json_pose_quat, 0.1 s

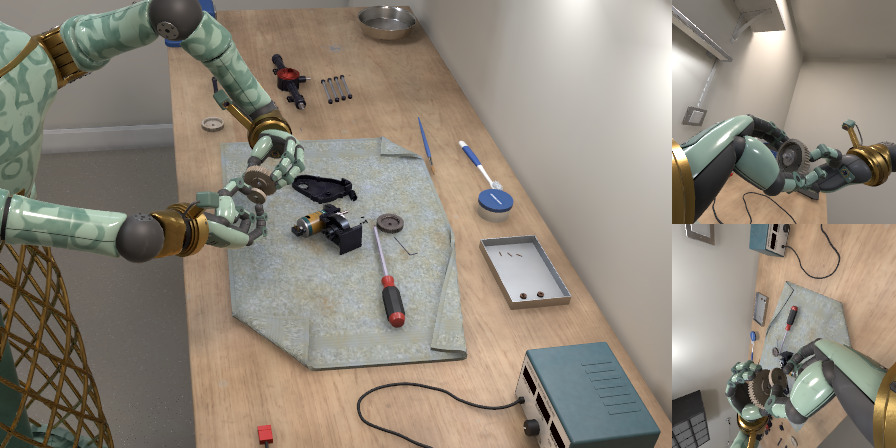R 484 135 260, -24 95 19, 42 28 -86, 11, tips 16 24 91, 14 58 93, 5 38 52. L 480 161 266, 26 -94 -22, -88 -13 -46, 40, tips 12 -13 104, 20 -66 105, 6 -65 105. Camera 1055 -571 912, -42 67 -61, 83 56 5
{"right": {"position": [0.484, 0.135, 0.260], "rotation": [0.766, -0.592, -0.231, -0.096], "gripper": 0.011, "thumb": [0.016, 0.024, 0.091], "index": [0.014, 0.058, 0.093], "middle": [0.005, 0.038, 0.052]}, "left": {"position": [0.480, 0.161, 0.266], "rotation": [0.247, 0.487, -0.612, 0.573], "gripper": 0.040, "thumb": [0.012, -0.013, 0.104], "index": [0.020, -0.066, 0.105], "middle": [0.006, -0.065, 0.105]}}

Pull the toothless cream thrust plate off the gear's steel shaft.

{"right": {"gripper": 0.000, "thumb": [0.015, 0.037, 0.083], "index": [0.016, 0.045, 0.085], "middle": [0.005, 0.039, 0.051]}, "left": {"position": [0.480, 0.162, 0.267], "gripper": 0.025, "thumb": [0.016, -0.054, 0.087], "index": [0.018, -0.044, 0.099], "middle": [0.004, -0.044, 0.097]}}
